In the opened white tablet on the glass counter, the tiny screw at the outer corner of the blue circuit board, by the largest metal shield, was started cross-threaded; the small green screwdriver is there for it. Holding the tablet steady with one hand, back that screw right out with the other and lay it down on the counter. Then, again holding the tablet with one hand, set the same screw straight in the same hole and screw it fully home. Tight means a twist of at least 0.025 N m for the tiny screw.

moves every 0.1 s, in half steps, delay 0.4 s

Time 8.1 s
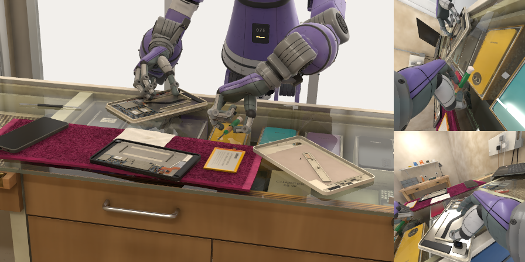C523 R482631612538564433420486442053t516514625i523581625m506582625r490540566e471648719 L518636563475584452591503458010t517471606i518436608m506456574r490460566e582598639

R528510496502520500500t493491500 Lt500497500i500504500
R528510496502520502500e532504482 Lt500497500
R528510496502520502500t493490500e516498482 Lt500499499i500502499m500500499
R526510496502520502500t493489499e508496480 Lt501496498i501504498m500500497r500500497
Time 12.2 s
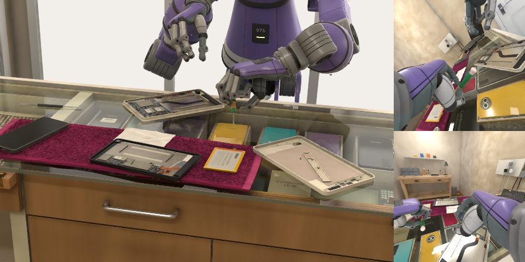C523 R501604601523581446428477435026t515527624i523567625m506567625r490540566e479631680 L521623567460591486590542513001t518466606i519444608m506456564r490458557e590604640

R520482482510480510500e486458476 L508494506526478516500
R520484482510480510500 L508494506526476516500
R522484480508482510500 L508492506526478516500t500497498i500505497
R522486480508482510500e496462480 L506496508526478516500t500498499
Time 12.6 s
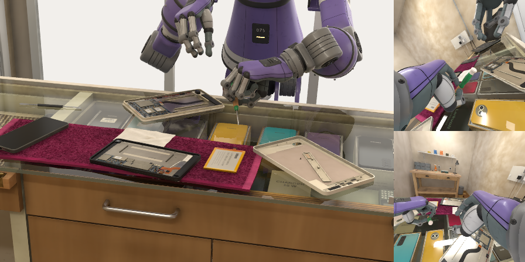C523 R505600597523586455439476424026t515527624i523568625m506567625r490540566e477624674 L522622569451587495581547535001t518466606i519444608m506456564r490458557e593610642

R522486480508480510500e488454480 L508496506526478518500i500504498e520524514
R520486480510480512500e494456480 L508496506526478518500i501504498
R522486480508480510500e504462480 L508496508526478516500t500497498
R524486480508480510500e502458482 L508496508526478516500t500498499
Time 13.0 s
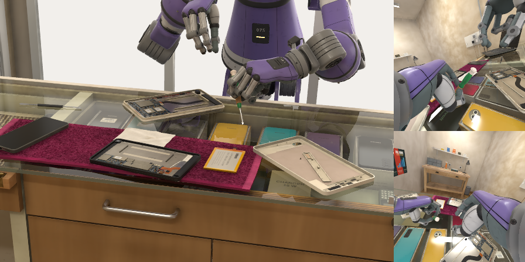C523 R510597593522591464452478415026t515527624i523568625m506567625r490540566e476616669 L523620570442581503568546557001t518466606i518444608m506456564r490458557e596615644

R522488482508482510500e498454484 L508496508526478516500
R522488480508482510500e504454482 L508498510526478516500m500500501
R524490480510480510500e506456484 L508500510526478516500
R526490480510480510500e508452484 L508498510526478516500t501497498i501505497
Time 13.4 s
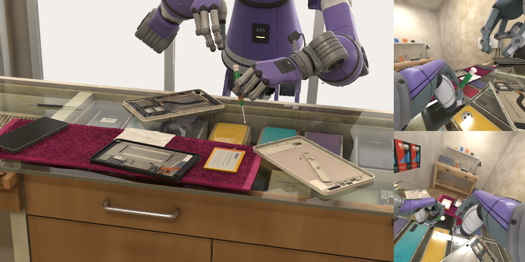C523 R514594589519594473467481408026t515527624i523568625m506567625r490540566e475607665 L524619572432573507552541575001t517466606i519444608m506456564r490458557e600620647

R524490480508480510500e504448486 L508498510528478516500t500498499i500504498m500499499
R522494480508482510500e506450488 L508502510526478516500t500497499
R522494478508482510500 L508502510526478518500t500498499
R524496478508480510500 L506504510526478516500i501504498m500500501
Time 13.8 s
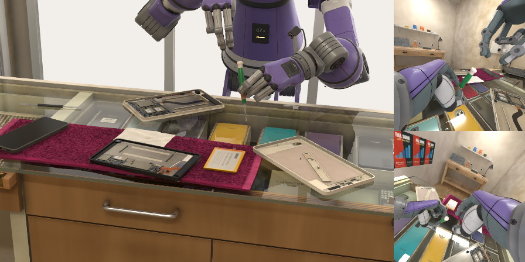C523 R519592586515597483482486403026t515527624i523568625m506567625r490540566e476597662 L526618574423563508534530589001t517466606i519444608m506456565r490458557e602626651

R526500480508480510500 L506510508526478516500
R524506480508482510500 L504510506522482514500
R520514482508482510500 L502508504516488510500
R514516488506484510500 L500504500508494504500
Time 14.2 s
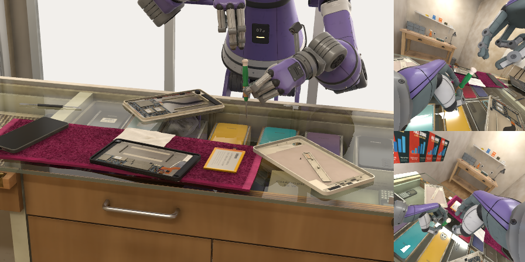C523 R524591581509599491496491400026t515527624i523568625m506567625r490540566e478587659 L527618576414551506516515598002t518466607i519444608m506455564r490458557e603631656

R508514494504488506500
R502510498502494504500
L500500500500500500500
hold
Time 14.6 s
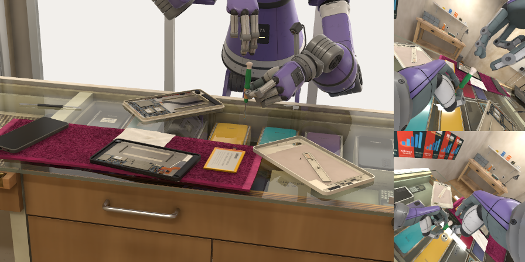C523 R528593578503600498510498401026t515527624i523568625m506567625r490540566e485582656 L528619577410543503504502600002t518466607i519444608m506455565r490458557e601635660

hold
R500508500t500501500i500499500m500499500 L500504500
R500516500t500506499i500497499m500496499r500500499 L498506500498500498500
R500528502t500501500i500499500m500499500r501500500 L498508500
R502534502t500506499i500497499m500497499r500500499 L500508500498500496500
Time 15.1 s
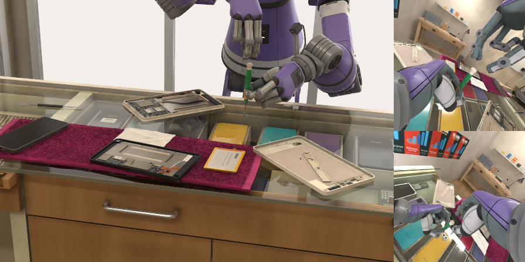C523 R529594577500600500514500401026t515527624i523568625m506567625r490540566e487581656 L528619577410543502503501600002t518466607i519444608m506455565r490458557e601635660

R502538500t500499500i500501500m500499500r500500501
R502536500t500504499i500498500m500497499r500500499 L500502500
R502536502t500497501i500500501m500501501r500500501
R502536502
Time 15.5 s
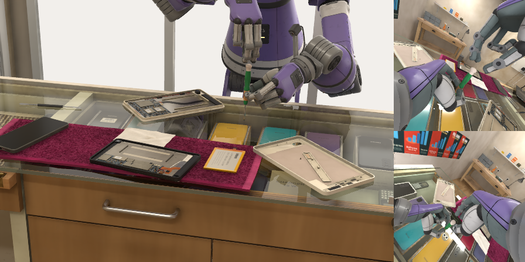C523 R529598578500600500514500401021t515530624i523566625m506565625r490540566e486584656 L527620577410544502503502600002t518466607i519444608m506455565r490458557e601636660

R502530500
R502524500m500501500
R500512500
hold
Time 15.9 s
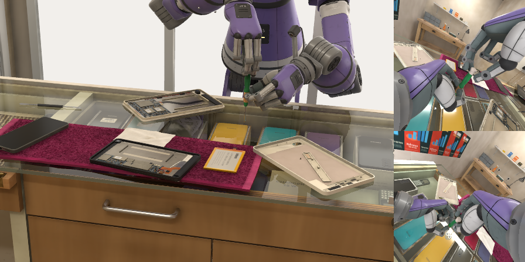C523 R529605578500600500514500401018t515532623i524565625m506563625r490540565e485589657 L527621577411545502503502600002t518466607i519444608m506455565r490458557e601636660

hold
hold
Rt500505500i500494500m500495500
hold
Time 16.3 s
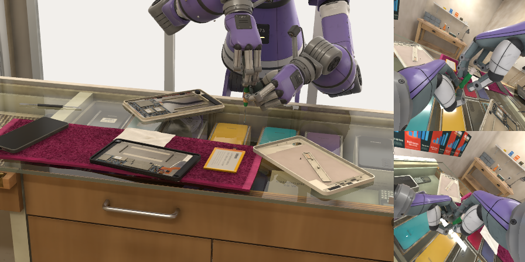C523 R529610578500600500514500401022t515529624i524565626m506565625r490540566e485592658 L527621577411545502503502600002t518466607i519444608m506455565r490458557e601636660

Rt500505500i500494500m500495500
Rt500505500i500494500m500495500
Rt500504500i500494500m500495500
Rt500505500i500493500m500495500
Rt500501499i500497499m500499499
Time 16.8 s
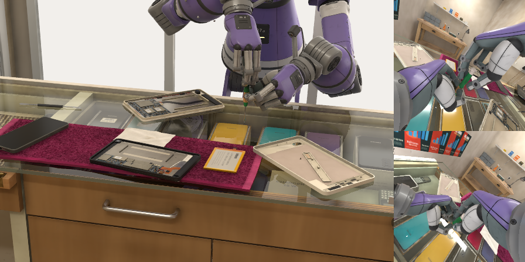C523 R529610578500600500514500401013t515533624i524560626m506561625r490540566e485592658 L527621577411545502503502600002t518466607i519444608m506455565r490458557e601636660

Rt500506498i499497498m500498498r500500499
Rt501509497i499497498m500497498r500500497
hold
Ri499496499m500496499r500500497
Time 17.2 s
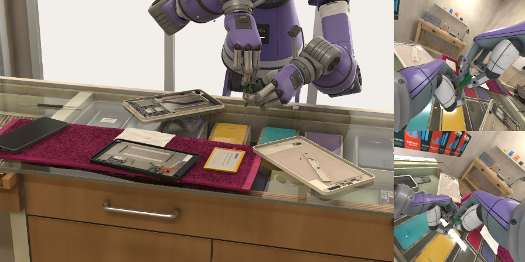C523 R529610578500600500514500401006t515535625i524555627m506557626r490540566e485592658 L527621577411545502503502600002t518466607i519444608m506455565r490458557e601636660

Rt501507498r500500497
hold
Rr500500497
hold
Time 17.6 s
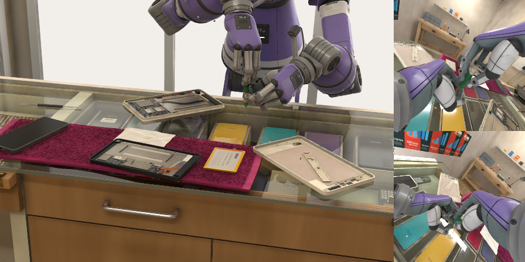C523 R529610578500600500514500401005t515537624i524555626m506558625r490540564e485592658 L527621577411545502503502600002t518466607i519444608m506455565r490458557e601636660

Rr500501497 Lt500499499i500502499
Lt500500501i500501500
Lt500501500i500499500
Rr500501499 Lt500502500i500498500
Lt500503500i500497500
Rt500506498 Lt500503500i500497500
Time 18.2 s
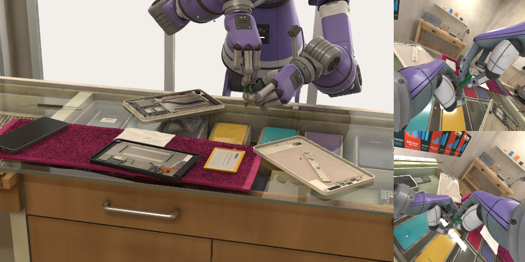C523 R529610578500600500514500401005t515536624i524555626m507558626r490541559e485592658 L527621577411545502503502600002t518466606i519444608m506455565r490458557e601636660

Rt500505499i499497499r500500501 Lt500508500i499490499m500501503r500501503
Lt499512499i498486499m500501505r500501505
Lt498514502i497482500m500500506r500502506
Rm500497499r500500501 Lt497514510i497482509m500500506r500501505
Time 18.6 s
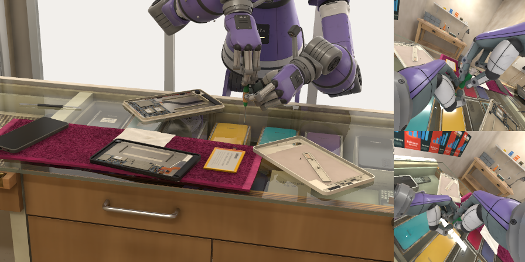C523 R529610578500600500514500401005t516536624i524555626m507557626r490542558e485592658 L527621577411545502503502600005t518468607i519442608m506455565r490458557e601636660

Lt498514515i498485516r500501504
Lt500510514
Lt500506507m500500501
Li500498502
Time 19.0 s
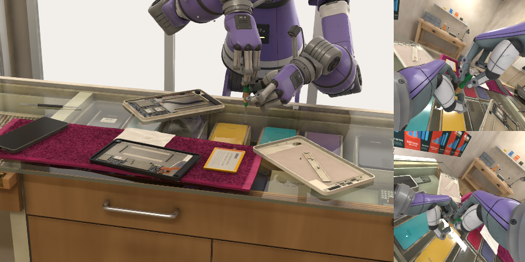C523 R529610578500600500514500401005t516536625i524555626m506557626r490542558e485592658 L527621577411545502503502600023t517480607i517428607m506456570r490459562e601636660

Lt500501500
hold
hold
Lt500501500
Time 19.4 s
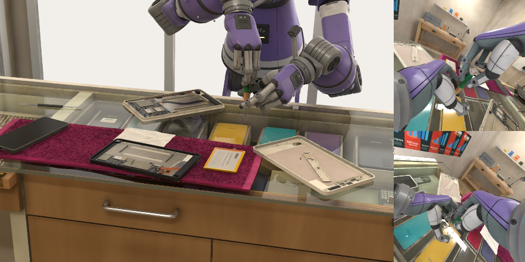C523 R529610578500600500514500401005t516536625i524555626m507557626r490542559e485592658 L527621577411545502503502600045t515494623i515412623m506456574r490460566e601636660

L502500500
hold
L506500500
L510500500
L518502500
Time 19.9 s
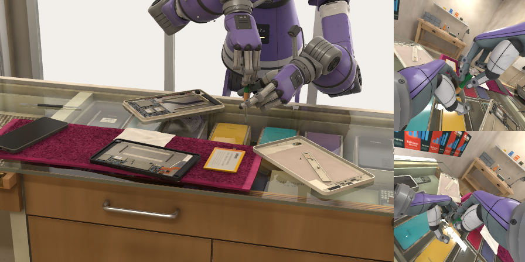C523 R529610578500600500514500401005t516536625i524555626m507557626r490542559e485592658 L527621577411545502503502600047t515495623i515410624m506456574r490460566e601636660

L526502500
L536504503
L544504507
L546504513
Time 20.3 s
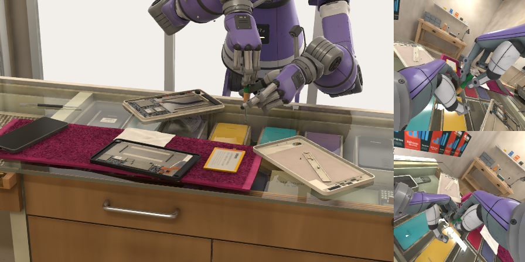C523 R529610578500600500514500401005t516536625i524555626m507557626r490542559e485592658 L529621577411545502503502600047t515496623i515410624m506456574r490460566e602636660

L546502521
L536500527
L528500528
L516500522
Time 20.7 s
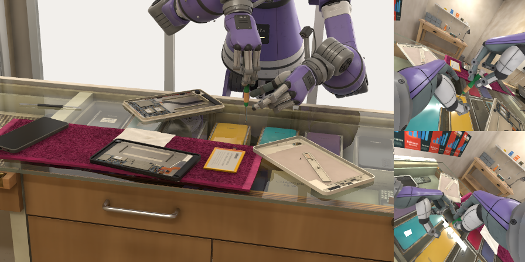C523 R529610578500600500514500401005t516536625i524555626m507557626r490542559e485592658 L536622577411545502503502600047t515496623i515410624m506456574r490460566e607637662

L508500510
hold
hold
hold
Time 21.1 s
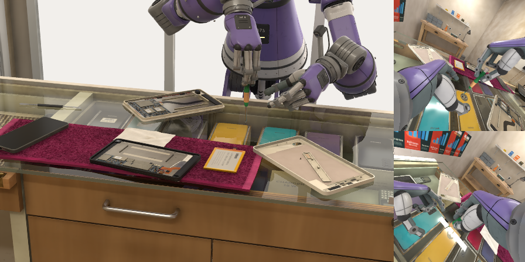C523 R529610578500600500514500401005t516536625i524555626m507557626r490542559e485592658 L544622583411545502503503600047t515496623i515410624m506456574r490460566e613639666

R502500500502500502500t500505498i500498499
R504504498502500504500r500499501
R504510498498500504500
R502514500496500502500t500504499
